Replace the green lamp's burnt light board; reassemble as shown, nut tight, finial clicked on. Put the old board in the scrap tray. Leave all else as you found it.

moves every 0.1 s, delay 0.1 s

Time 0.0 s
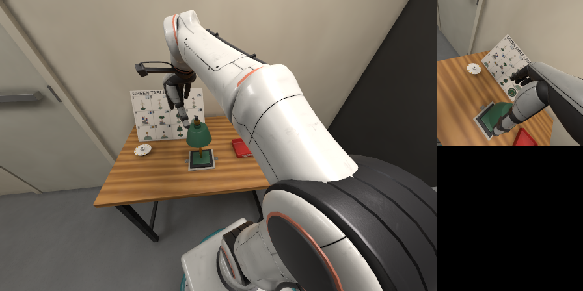C543 R460576377500600500451500587136t521485675i530648677m506649678r482650673l460647646e525533261

hold
R501498500
R501494500e500494500
R500488500e500488500
R500482500e500482500
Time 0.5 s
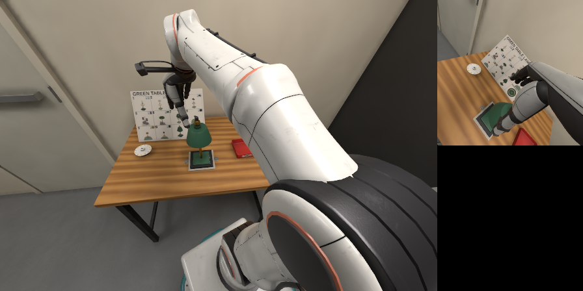C543 R460576377501600500451500587136t521485675i530648677m506649678r482650673l460647646e525534261

R501478500e500480500
R501474500e500479501
R501475500e500479501
R500478500e500479500
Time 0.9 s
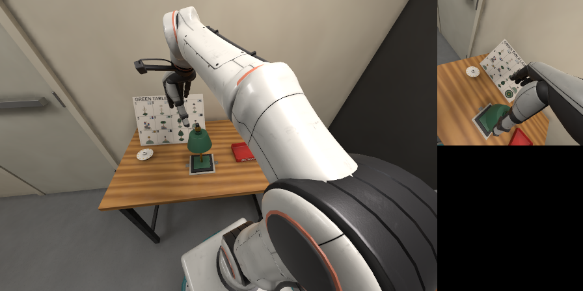C543 R460574377501600500451500587136t521485675i530648677m506649678r482650673l460647646e525534261

R500480500e500479500
R500480499e500479500
R501479499e500479500
R501478500e500479500
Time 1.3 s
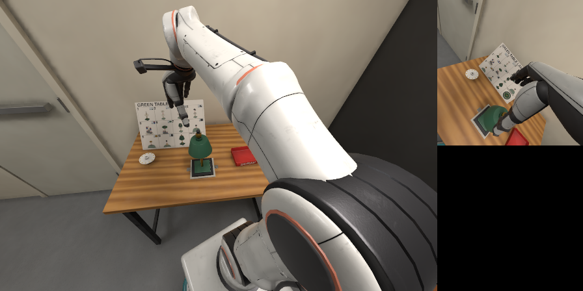C543 R460574377501600500451500587136t521485675i530648677m506649678r482650673l460647646e525534261

R501478500e500479500
R501479500e500479500
R501480500e500479500
R500478500e500479500
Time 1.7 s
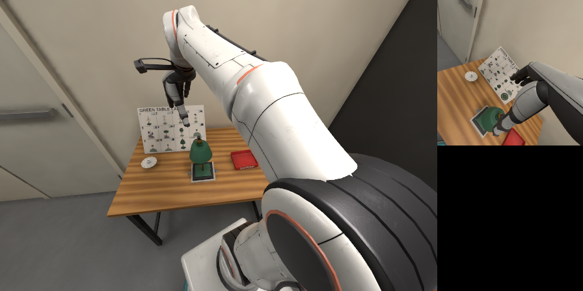C543 R461574377501600500451500587136t521485675i530648677m506649678r482650673l460647646e525534261

R500479499e500479500
R500480499e500479499
R501479500e500479500
R501478500e500479500
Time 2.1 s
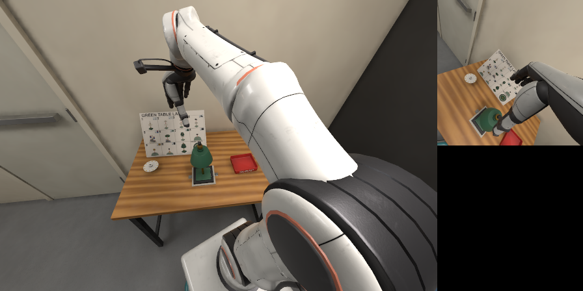C543 R460574377501600500451500587136t521485675i530648677m506649678r482650673l460647646e525534261

R501480500e500479500
R501486500e501480499
R501492500e501487499
hold
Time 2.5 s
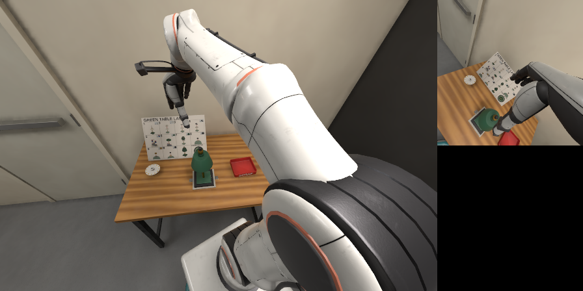C543 R460576377501600500451500587136t521485675i530648677m506649678r482650673l460647646e525534261

hold
hold
Ri499500500m500495500
Ri496500500m500466495r500478502l501493503
Ri494500500m501428470r501439488l503462509
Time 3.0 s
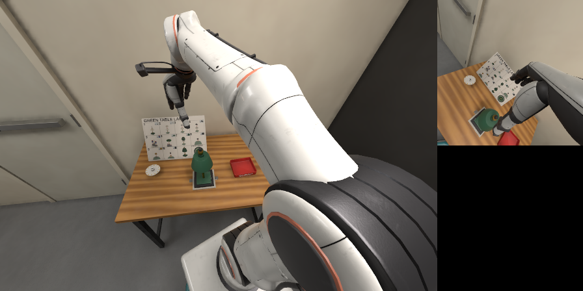C543 R460576377501600500451500587136t521485675i530648677m506648678r482650673l460647646e525533261

Ri493500499m502426443r503412448l509419487
Rm503453439r503433425l509417448
Rm502482463r502471437l506450435
Rm501496487r501497470l501491455
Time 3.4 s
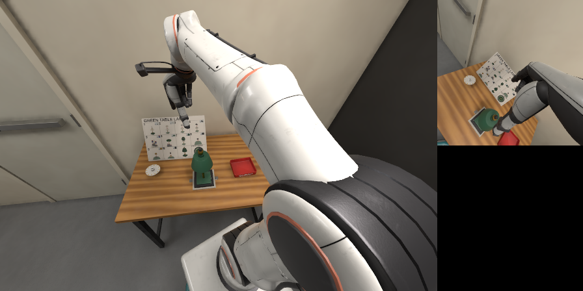C543 R461576377501600500451500587100t521484675i522644678m508567624r485560625l468566634e525533261

Rm500498492l500502482
Rt500501500i499500500r501500497l501501493
R503495501500509500500t500507501i500495500
R507491502500520500500t500512501i500490500r500500499
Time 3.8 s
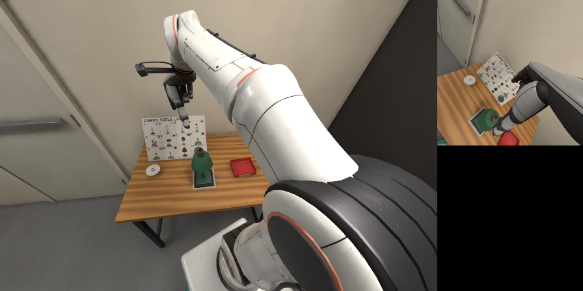C543 R460576377501600500451500587097t521485675i522643678m508562607r486557595l469555587e526533261

R512493503500527500500t500516501i500489500
R517500505500531500500t500513500i500490499
R521513507500532499500t500513500i500489500
R522525508500533499500t500513500i500488500
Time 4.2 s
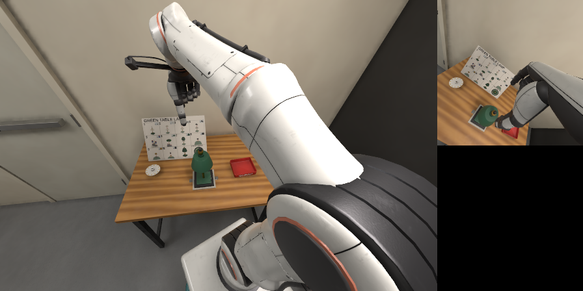C543 R465574379500600500487500599074t522501677i521630678m508562605r486557594l470555585e527533261

R521537508499531499500t500513500i500487500
R519547507499529498500t500511500i500488496
R514553505500525498500t500509496i500488488
R510554503500522498500t500509491i502488480
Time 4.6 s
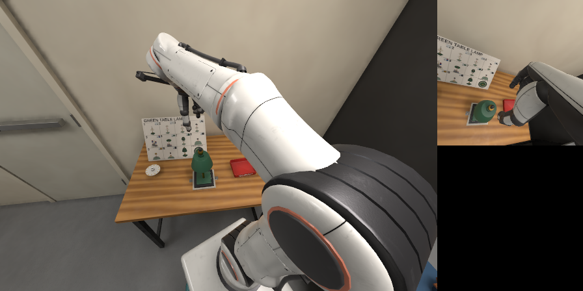C543 R474589382499600500533500595050t522516677i522614677m508562605r486557594l470555585e525533264

R508553502500517499500t500510484i502489483
R505551501500511499500t501507486i502490490
R503540500500506499500i501491498
R501527499t501507493i500496500
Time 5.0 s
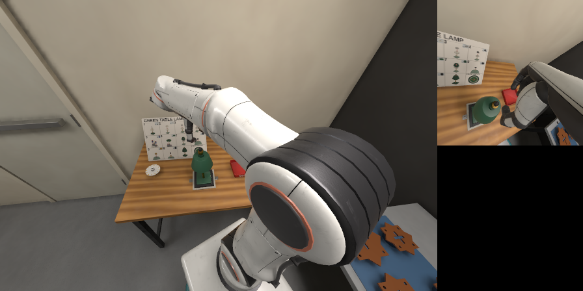C543 R477612383500600500556500583030t522529662i524599657m508562605r486557594l470555585e522532270

R501513499t501511495i500497500
R501504499500500500500t500505498i501496498m500500499r500501499l500500499
Rt500496500i500498500m501500500r500501500l500501500
R501499500t500499499i500499500m500500501
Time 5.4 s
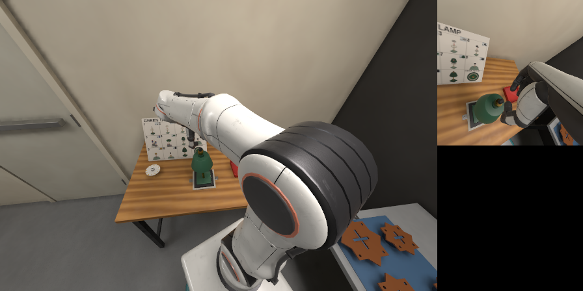C543 R477619383500600500557500582018t523538655i524593656m508562605r486557593l470555585e521532272

Rt501502498i500499500m500500501r500500501
Rt502513496i502490496m500500498r500500498l501500498
Rt501505500i499500500m500501500r500499500l501499500
Ri499502501m500500501
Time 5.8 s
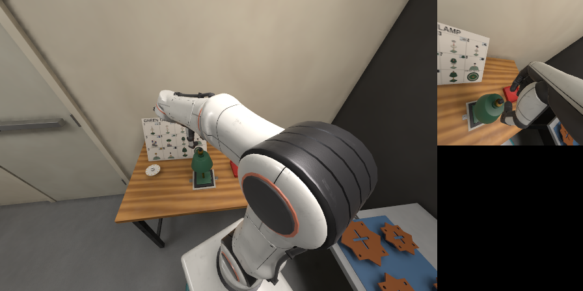C543 R478619383500600500557500582016t524539654i525590656m509561605r486557593l470556584e521532272

Rr500500501l500500501
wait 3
R501499500
hold
hold
R501509499
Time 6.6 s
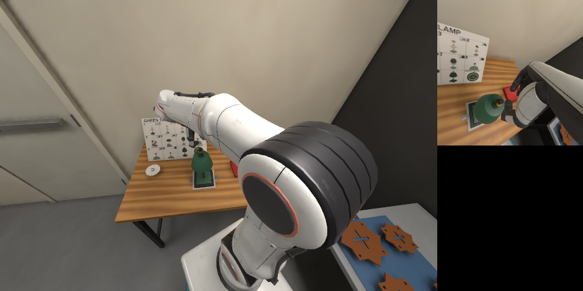C543 R478619383500600500557500582014t524541655i524592657m509561606r486557594l470556585e521532272

R500518499
R500519499
R500516499
R501515500
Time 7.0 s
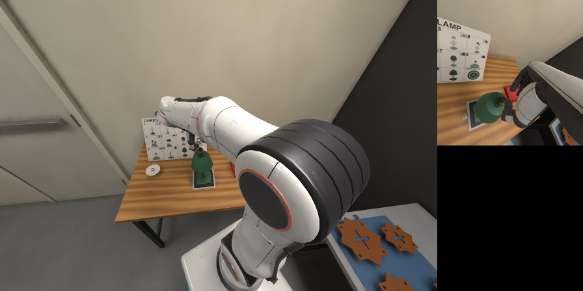C543 R478625383501600500557500582014t524541655i524592657m509561606r486557594l470556585e520532273

R501515500
R501514500
R501512499
R501507499
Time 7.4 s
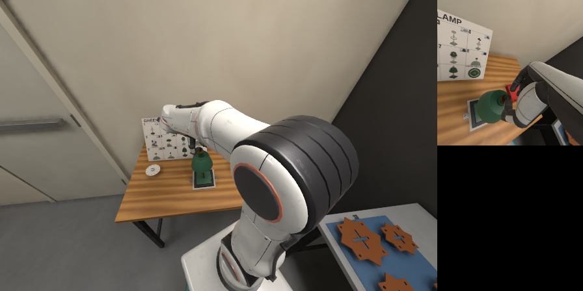C543 R478632383500600500557500582014t524541655i524592657m509561606r486557594l470556585e518532275

hold
hold
Rt500505500i500497500
Rt500507500i501495500
hold
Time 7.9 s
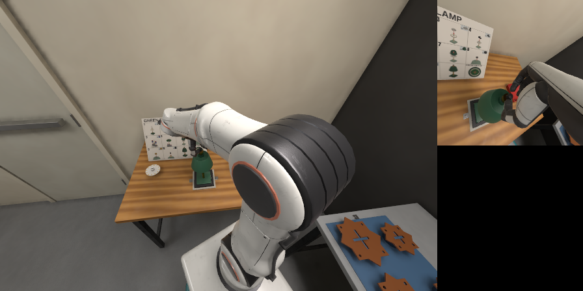C543 R478634383500600500557500582014t524542655i524592657m509561606r486557594l470556585e518532275

Rt500499500i501495500
Rt500497500i500495500
Ri500495500
Ri500495500
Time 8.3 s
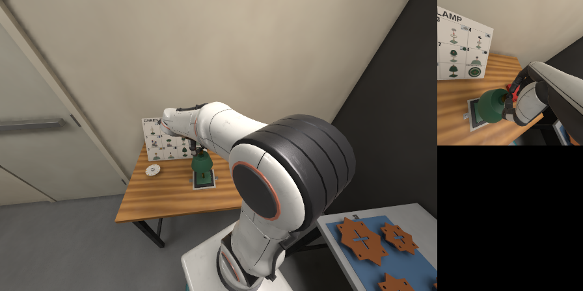C543 R478634383500600500557500582008t524544655i525586657m509561606r486557594l470556585e518532275

Ri500495500
Ri501495500
Ri501494500
Ri501494500
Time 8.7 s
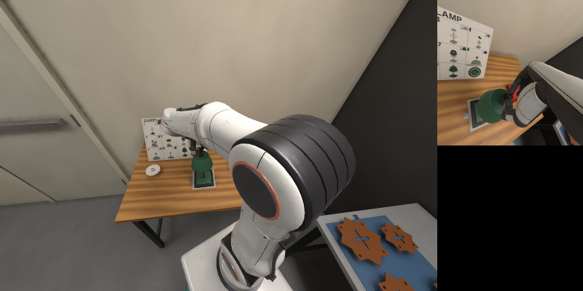C543 R478634383500600500557500582007t524543655i526581657m509561605r486557594l470556585e518532275

Rt500504499i500498498m500501499
Rt501508498i501495496m500501497r500500497l500500497
Rt501512496i501492494m500499495r500500496l501500496
Rt501513495i502489494m500500495r500500496l501501496
Rt501511495m500500495r500500496l501501496
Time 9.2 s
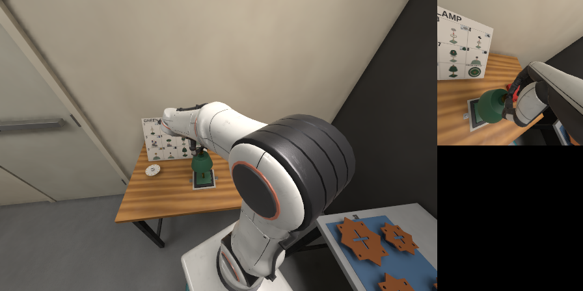C543 R478634383500600500557500582003t524546654i526578657m509562603r486557591l470556582e518532275

Rt501512496i502488494m500500495r500500496l501501496
Rm500500496r500501496
Rm500500496r500501496l500501497
Rt502512495m500500496r499501496l500501497
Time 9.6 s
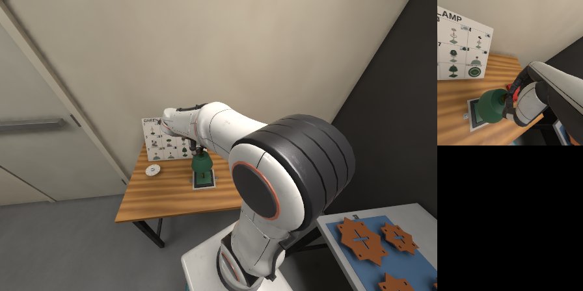C543 R478634383500600500557500582002t524547655i526578657m509562596r486557586l470557578e518532275

R501498500m500500496r499501496l500501497
R501496500m500501496r499501497l500501497
R500494500
R500493500m500502498r500502498l500501498
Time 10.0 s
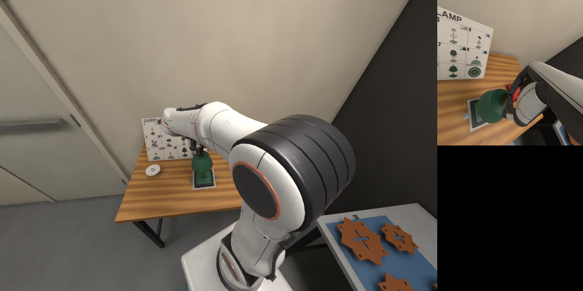C543 R478633383500600500557500582002t524547655i526578657m509562591r486558582l469558574e518532275

hold
hold
Rm500500499r499502499
hold
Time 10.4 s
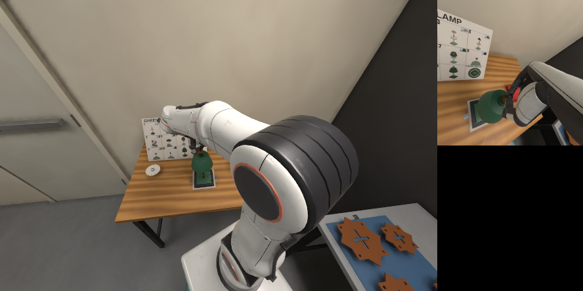C543 R477632383500600500557500582003t524547654i526578657m509564589r486560580l469559572e519532275

R501499499
R501493499
R499487500500502500500
R493483503500508500500
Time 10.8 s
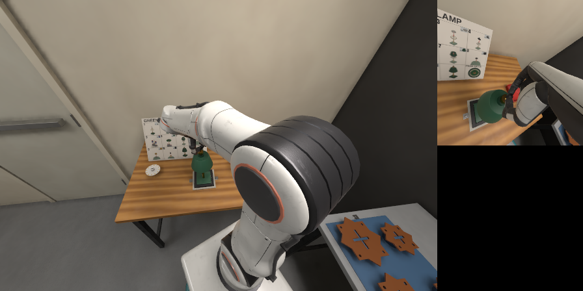C543 R478631383500600500557500582003t524547654i526578657m509564589r485561579l469559572e519532274

R485482507500515500500
R472489513499521499500
R461498517499525499500
R456512518499525500500
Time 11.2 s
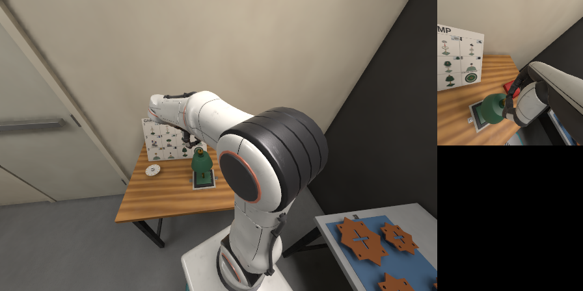C543 R471623386500600501573499568003t524547654i526578657m509564589r485561579l469559572e512533283

R456522518499523500500
R460532517499521500500
R464538516500519500500
R470543513500517501500
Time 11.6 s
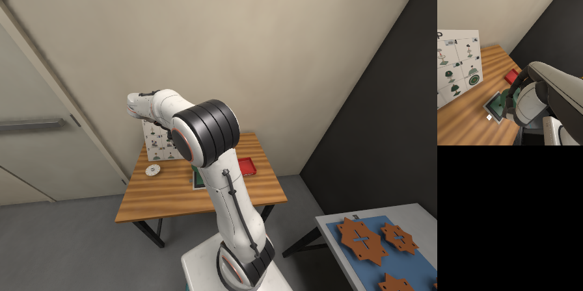C543 R453631394501600500592499538003t524547654i526578657m509564589r485561579l469559572e492542304

R475546511500514501500
R480548509500513501500
R483551507501512501500
R487552506501511501500
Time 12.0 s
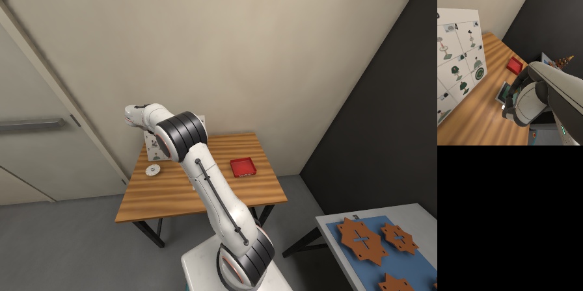C543 R441651399502600500599498516003t524547654i526578657m509564589r485561579l469559572e477557318

R490552504500510502500
R493553503500509502500
R496553502501507501500
R498551501501504501500
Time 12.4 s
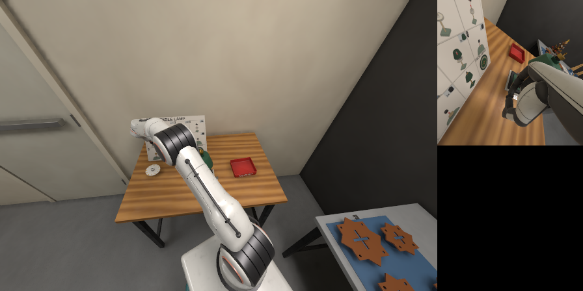C543 R436674401501600500600499500003t524547654i526578657m509564589r485561579l469559572e468572327

R499545501
R500536500
R501525500500500501500
R501515499
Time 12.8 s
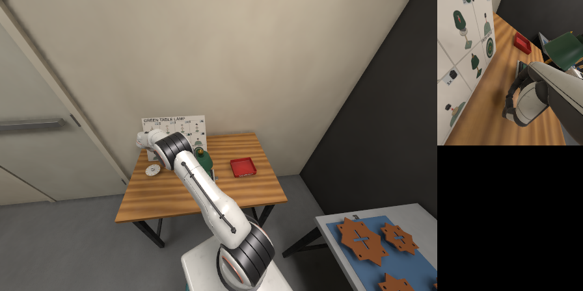C543 R435694402502600500600498496003t524547654i526578657m509564589r485561579l469559572e464583332

R501511499
R501507500
R501506500
R501507500i502489496
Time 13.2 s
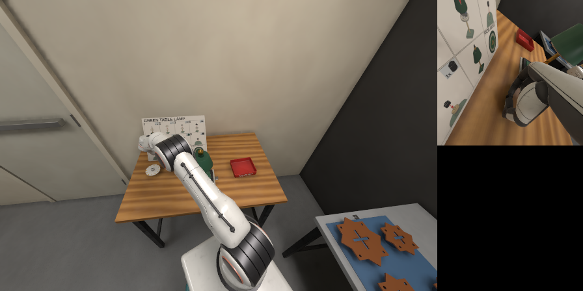C543 R435698402501600500600499496003t524547654i526578656m509564589r485561579l469559572e463586333

hold
Ri502489495
hold
Rt502511496i502490496
Rt501504499i501496499
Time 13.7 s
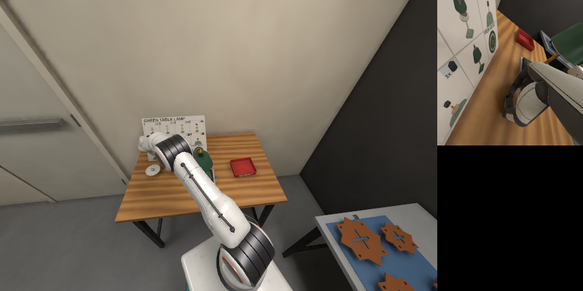C543 R435699402501600501600499496003t524547654i526578655m509564589r485561579l469559572e463586333

Rt500499500i500500501
Rt500499500i500501500
Rt500498500i499502500
Rt500498501i499503501
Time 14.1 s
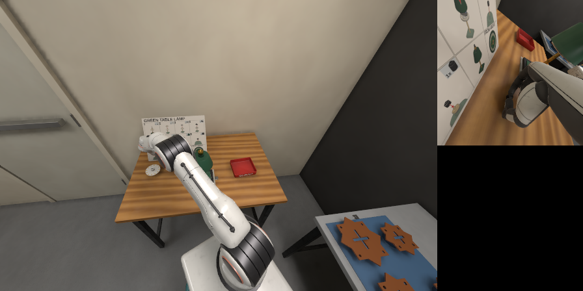C543 R434699402501600501600499496004t524546653i527578655m509564589r485561579l469559572e463586333

Rt500495501i499506501m500500501r500500501l500500501
Rt500489503i498515502m500499507r500499502l500499502
Rt500488504i497518503m500497510r500497509l501497507
Rt500488504i497517504m500498512r500498505l502495507
R502504498t501490503i498513504m499500509r500498509l501498507
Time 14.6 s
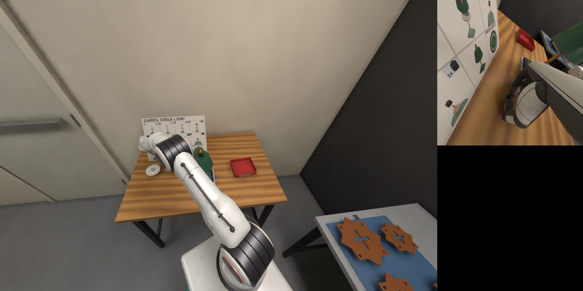C543 R434699402500600501600500496013t523541653i525589654m509562595r485560582l468558575e463586333

R502500498t501497502i498508503m499501507r500499508l501499507
R502493498t501504500i500500501m500501503r500499506l501501504
R502480498t501512497i501492498m500500498r500500499l501501499
R501467499t501512496i502487496m500500495r500500496l501501496
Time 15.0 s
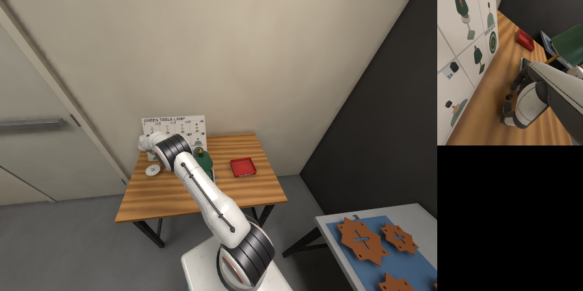C543 R435697402501600500600499496023t524536655i523598657m509562605r486557593l470555584e464585333

R501456499t500498500i500501500m500500501r500500501l500500501
R502451499500501500500t499493502i499505502
R503447499m500500503
R505447498499502500500m500500502
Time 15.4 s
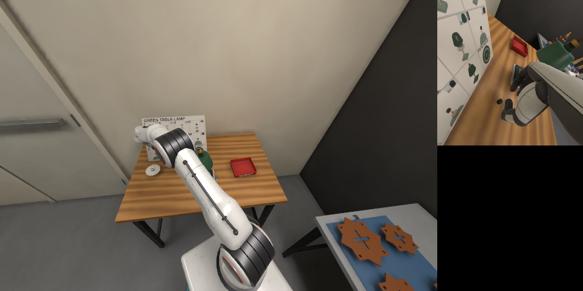C543 R435680402500600501600500496016t524541654i524593655m509562604r486557593l469556583e467576329

R508447496499503499500m500500501
R510448495500503499500
R513448494500503500500
R517449493499504500500
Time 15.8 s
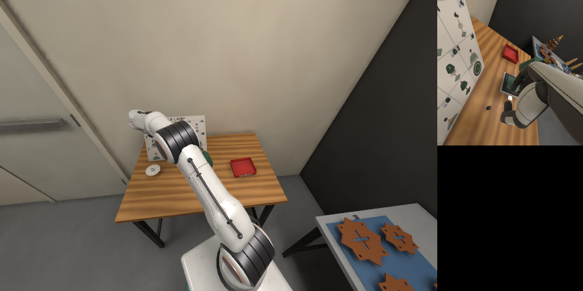C543 R438657400500600501600500492020t524537655i524595656m509562605r486557593l469556584e472566325

R521451491499504499500
R523454489499504499500
R528457487499505499500
R533459485499506499500
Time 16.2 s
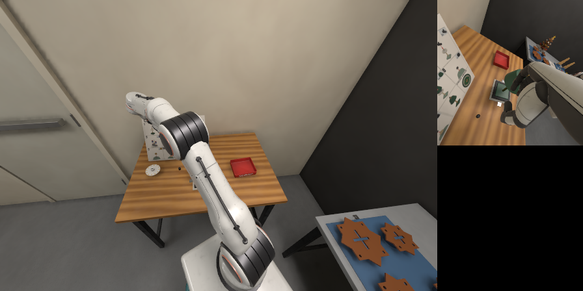C543 R446636397499600501599501487020t524537655i524595656m509562605r486557593l469556584e480556319

R538466483499506499500
R542473480499507499500
R545485480499508498500
R546495479499509498500
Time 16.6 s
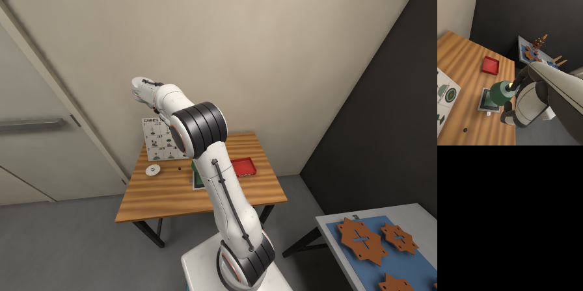C543 R461621390499600501598501478020t524537655i524595656m509562605r486557593l469556584e491545311

R536506483499508499500
R524514489499507499500
R512513494
hold
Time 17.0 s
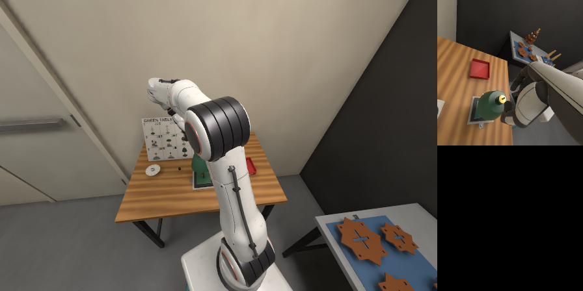C543 R476623383499600501595501468020t524537655i524595656m509562605r486557593l469556584e499540304

hold
hold
hold
R501506499t500501500i500499500
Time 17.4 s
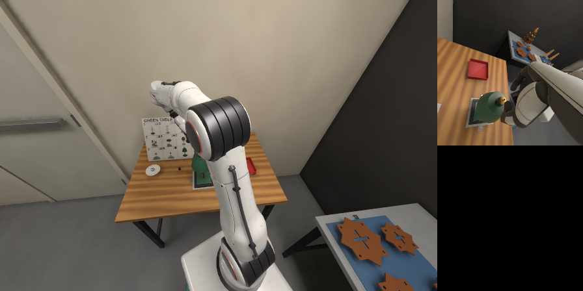C543 R477624382500600500594500467020t524537655i524595656m509562605r486557593l469556584e499540305

R501513499
R502517499
R502518498
R502517498
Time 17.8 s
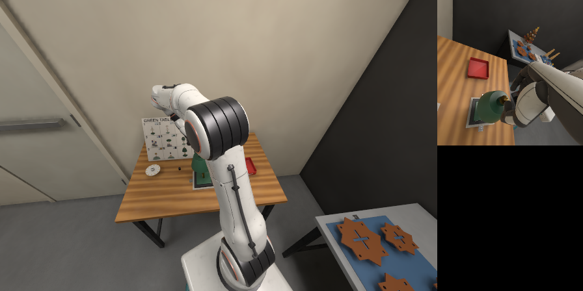C543 R477629382500600500594500467019t524538655i524595656m509562605r486557593l469556584e499541305

R501516498
R501514499
R501511499
R501506499
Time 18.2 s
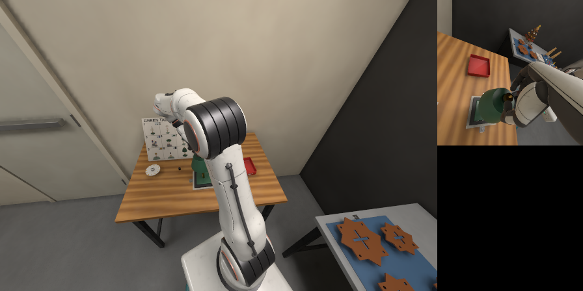C543 R477637382501600500594500467019t524538655i524595656m509562605r486557593l469556584e498541307

hold
hold
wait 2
Rt500504500i500495500
hold
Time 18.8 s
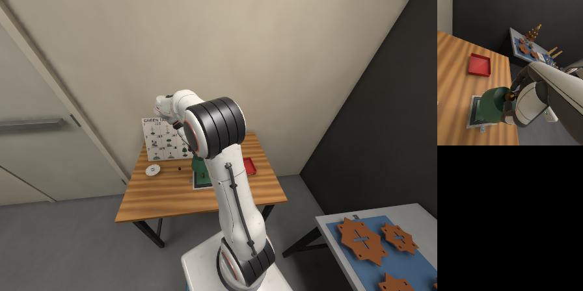C543 R477638382500600500594500467019t524538655i524595656m509562605r486557593l469556584e498541307

Rt500504500
Rt500498500i501495500
Ri501495500
Ri501495500
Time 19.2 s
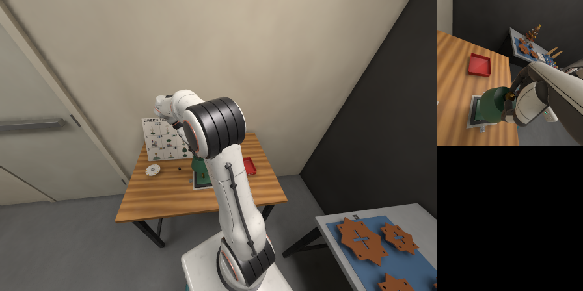C543 R477638382500600500594500467014t524541655i525590657m509562605r486557593l469556584e498541307

Ri500495500
Ri500495500
Ri500498500
Rt501506498i501497498m500500499r500500499
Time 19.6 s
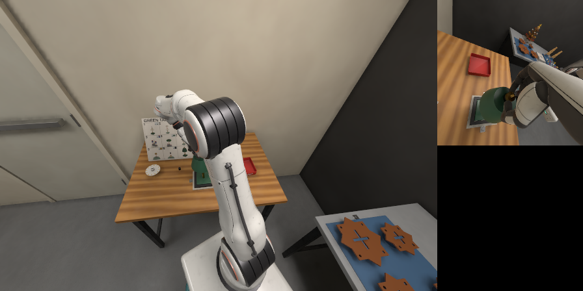C543 R477638382500600500594500467013t524538655i525584657m509562605r486557593l469556584e498541307

Rt501512496i501493495m500500496r500500496l501500497
Rt501517495i502487493m500499495l501501496
R501499500500492500500t501516495i502487493m500500495r500500496
R502498500500478500500i503486493m500500495r500500496l501501496
